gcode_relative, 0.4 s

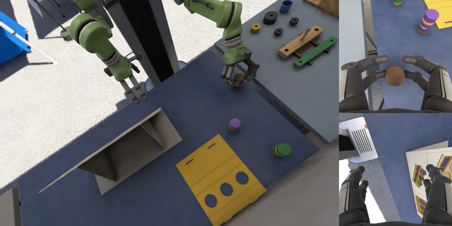R 330 -203 156, 9 6 -99, 98 -21 7, 126, tips 18 -74 147, 18 74 147, -18 74 147, -18 -74 147. L 534 163 62, 63 -13 -77, -20 -98 0, 24, tips 18 20 131, 18 -20 130, -18 -25 133, -18 24 133. Base. Camera 755 -153 655, -43 0 -90, 49 84 -23

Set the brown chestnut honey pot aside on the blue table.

T2 G91 G1 X0.2 Y1.1 Z-7.1 A0.0 B0.0 C0.0 S24.2
T2 M100 (middle) 0.0 5.6 -3.4
T2 M100 (ring) 0.0 -5.2 -4.1
